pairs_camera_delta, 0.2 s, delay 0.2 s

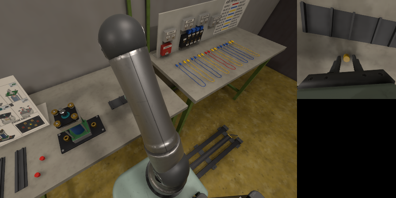R -80 35 814, -1 62 78, 68 -57 46, 35. Base. Camera 678, 0 -63 -78

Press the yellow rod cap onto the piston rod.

position x=+0 y=+3 z=+3 rotation rx=+0.0 ry=-0.1 rz=+0.0
